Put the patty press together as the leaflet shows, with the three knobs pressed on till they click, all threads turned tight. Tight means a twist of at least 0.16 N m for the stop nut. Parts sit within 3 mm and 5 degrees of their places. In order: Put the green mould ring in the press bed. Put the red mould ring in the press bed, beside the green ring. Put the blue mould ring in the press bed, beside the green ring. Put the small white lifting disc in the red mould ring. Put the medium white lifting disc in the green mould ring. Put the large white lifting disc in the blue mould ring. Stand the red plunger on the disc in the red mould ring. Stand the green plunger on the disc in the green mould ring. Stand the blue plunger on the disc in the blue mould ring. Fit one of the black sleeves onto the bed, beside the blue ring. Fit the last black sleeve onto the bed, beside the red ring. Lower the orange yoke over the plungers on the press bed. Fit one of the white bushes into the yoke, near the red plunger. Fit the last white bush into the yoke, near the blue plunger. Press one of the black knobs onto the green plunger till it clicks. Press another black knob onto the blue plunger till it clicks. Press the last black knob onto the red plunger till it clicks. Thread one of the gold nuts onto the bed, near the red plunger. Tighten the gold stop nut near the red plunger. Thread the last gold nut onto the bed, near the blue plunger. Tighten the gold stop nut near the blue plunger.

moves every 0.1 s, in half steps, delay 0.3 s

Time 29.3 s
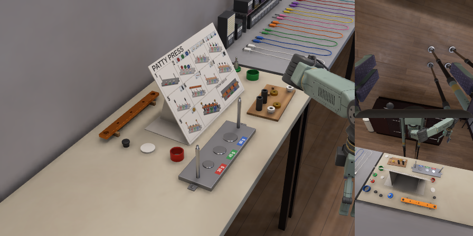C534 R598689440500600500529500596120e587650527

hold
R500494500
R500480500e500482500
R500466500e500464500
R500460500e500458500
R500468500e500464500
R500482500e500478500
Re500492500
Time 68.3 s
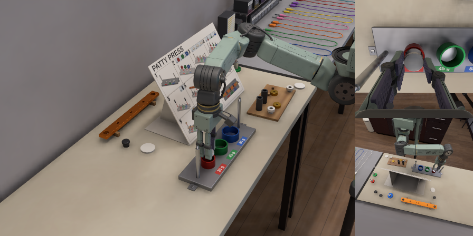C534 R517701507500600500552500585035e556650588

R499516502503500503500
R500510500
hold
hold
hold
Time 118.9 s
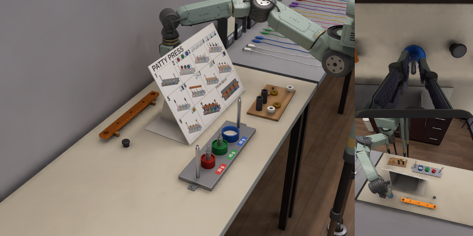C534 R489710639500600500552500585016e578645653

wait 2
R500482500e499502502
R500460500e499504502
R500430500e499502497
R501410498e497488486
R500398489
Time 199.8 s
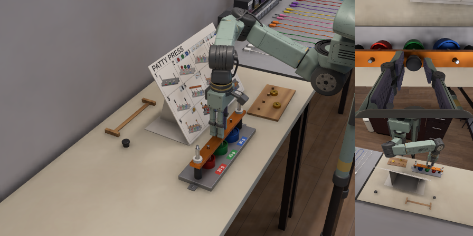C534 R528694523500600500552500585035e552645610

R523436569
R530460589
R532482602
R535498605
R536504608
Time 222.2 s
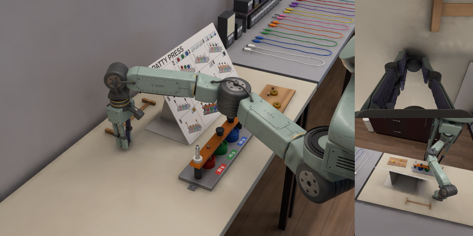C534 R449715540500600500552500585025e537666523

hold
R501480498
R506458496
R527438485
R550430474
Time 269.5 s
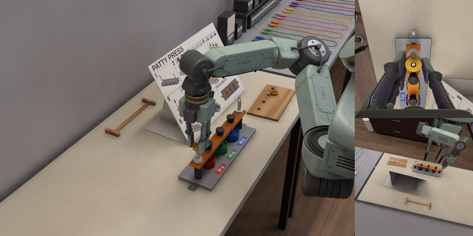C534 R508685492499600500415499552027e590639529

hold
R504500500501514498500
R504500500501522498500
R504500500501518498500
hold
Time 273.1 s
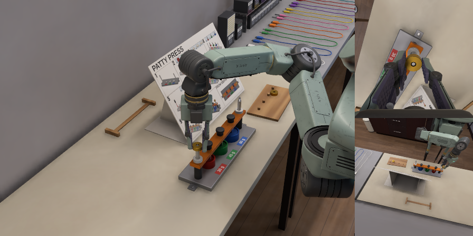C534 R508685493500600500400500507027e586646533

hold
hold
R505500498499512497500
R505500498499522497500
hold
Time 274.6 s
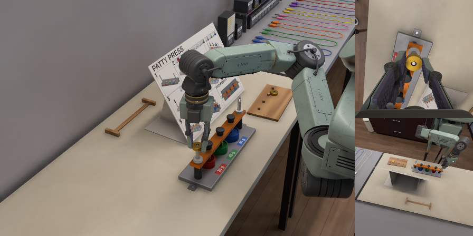C534 R508685493500600500403500525027e588643531

hold
hold
hold
R500500500500500500500
hold
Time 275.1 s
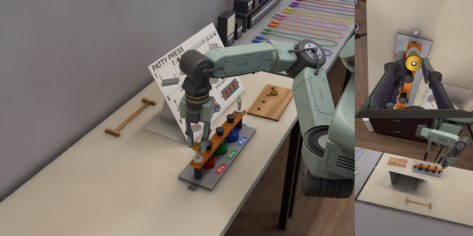C534 R508685493499600501406499533027e589642531

hold
hold
R500500500500500500510
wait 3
R502492501
R504474501498502499500
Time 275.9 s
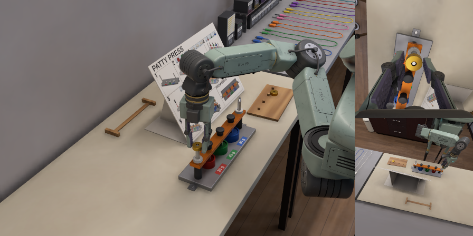C534 R508685493500600501406499533034e588642531

R517462513498498499505
R540468541500486500500
R560482566500476500500
R571494578501470498500e584528500
R574502582501466498500e592516488
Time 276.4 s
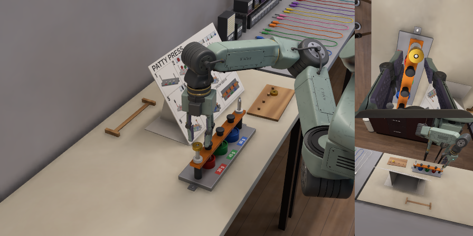C534 R510680494500600500406500533038e590641530

R571506578501464498500e591508479
R568508575500464500500e586500471
R566508574500464500500e578500470
R563506571501464498500e565500471
R561510570501462498500e555506474
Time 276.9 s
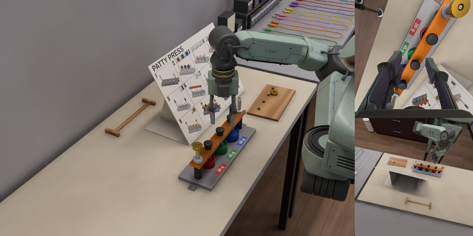C534 R528678514500600500400500506042e612647529

R555510568503462499500e548504475
R553512569502462501500e542500475
R551512569500464500500e535498477
R551514569501464498500e527512487
R546514569503464499500e522506487
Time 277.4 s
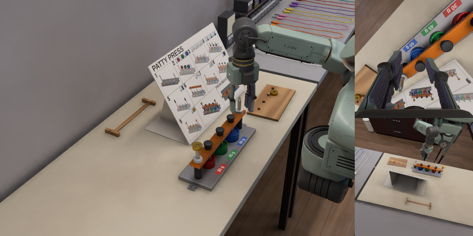C534 R546681535500600500405500469042e629648521

R545516568502464501500e520504488
R544514570500464500500e514506492
R544516570500464500500e509500493
R543518572502462501500e505504498
R542520574503462499500e502518507
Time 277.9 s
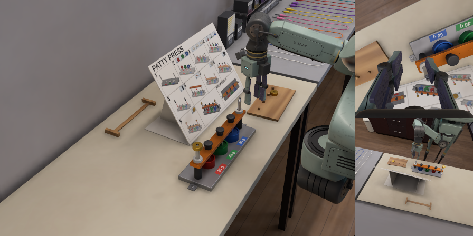C534 R559685553500600499421500439042e637649517

R540524575503464499500e496514509
R538524579500464500500e492498505
R541524582502462501500e488502510
R543526585502462501500
R542528587503464499500
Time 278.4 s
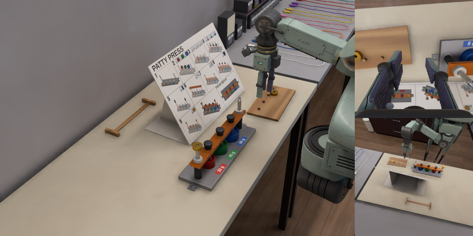C534 R570690573500600499445500416042e638652518

R540530590503466499500
R542534591503466499500
R541538588502470501500
R533540575500476500500
R520536548503484499500
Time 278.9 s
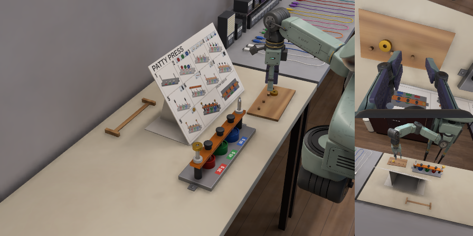C534 R582697597500600499475499403042e632656523

R510530525503490499500
hold
R499504502
hold
hold
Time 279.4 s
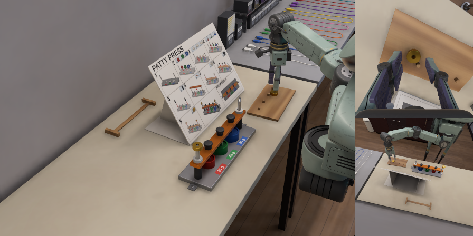C534 R589706611500600499492499400042e623662529

R498518499
R496536499
R498540499
R500528500
R501514498
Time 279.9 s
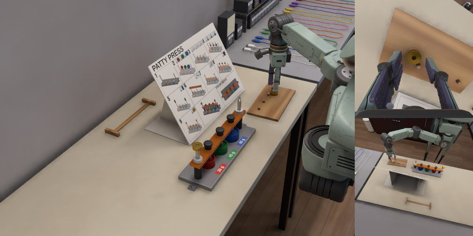C534 R588709610500600500492500400042e624663529

hold
hold
R497500501500500500482
hold
hold
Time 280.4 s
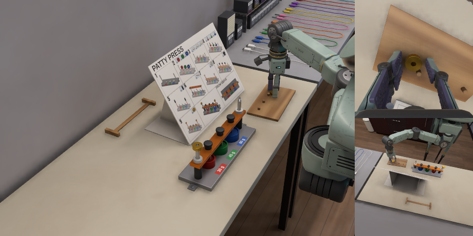C534 R588714610500600500492500400042e625666529

hold
hold
hold
hold
hold
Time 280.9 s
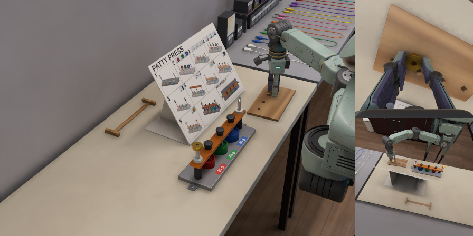C534 R588714610500600500492500400028e625666529

R500482500500498500500
R499462497500492500500
R489440485500472500500
R479430471500452500500
R469434458500440500500
R464446450500436500500
R464460450498436499500
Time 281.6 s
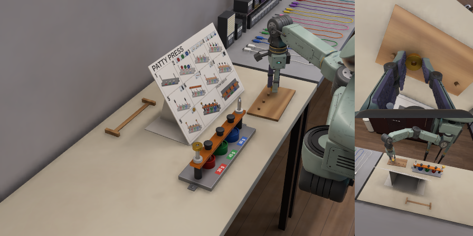C534 R588709610500600500497500400028e624662529

R464466450498436499500
R461470451498434499500e508472486
R464472450497434501500e508470484
R465474452499436502500
R464476454499436502500
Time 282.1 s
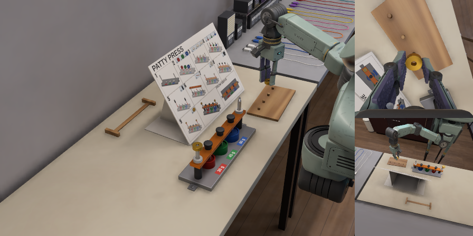C534 R578693597500600501556500417028e628656525

R464476454498436499500
R467476453498436499500
R465474452500436500500
R465474452500436500500
R463474452498436499500e495472492
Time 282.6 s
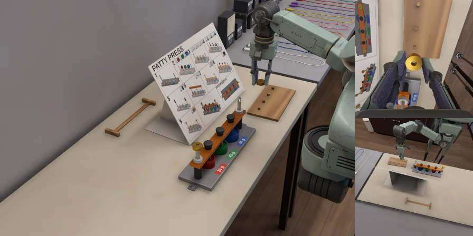C534 R568687584500600500593500464028e630651522

R462474449498436499500e493468491
R459472446500436500500e491480496
R458474443499436502500e487496506
R453474439497436501500e484498509
R453480437498444499500
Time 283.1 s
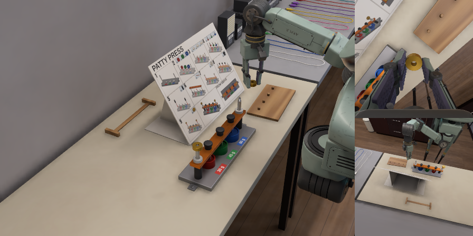C534 R560680572501600500598499517028e629647521

R466500455500462500500
R481518476500480500500
R494518493497492501500
R498506499
hold
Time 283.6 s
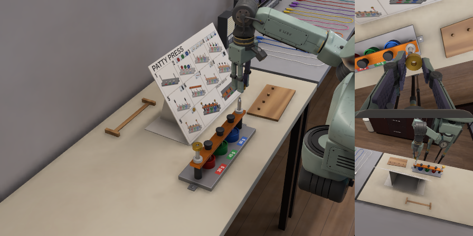C534 R547675555500600501573499568028e625646523

hold
R503512499
R503522499
R503526499
R500520500
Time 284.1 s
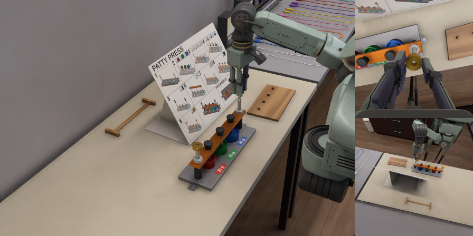C534 R546677555500600500571500571028e625648524

R500516500
R500514500
hold
hold
hold
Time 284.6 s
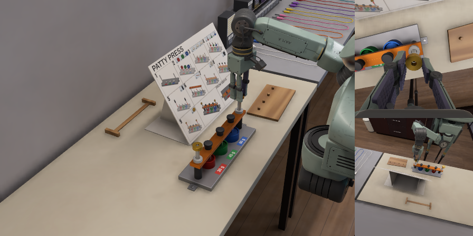C534 R547682554500600500571500571028e627650524

R500502500500542500500
R500502500500586500500e504468484
R500502500500606500500
R500502500500608500500
R500502500500604500500e500490494
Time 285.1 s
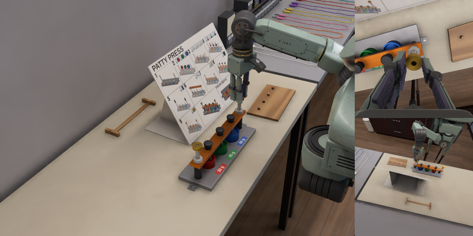C534 R547683554500600500573500569028e627650524

R502502501500606500500e501498498
R502502501500604500500e501506503
R502502501500608500500e500500500
R504502500498606499500e499502502
R504502500498606499500e500500500
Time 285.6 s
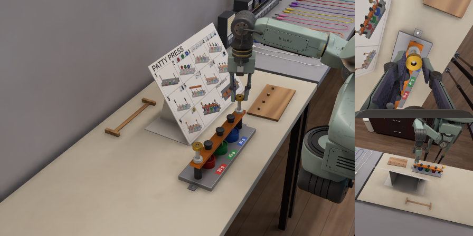C534 R546683554500600500596500471028e628644520

R503502499498608499500e499504502
R503502497499604497500e500500500
R503502497499606497500e501504503
R503502497498606499500e502502501
R503502497498608499500e501506503
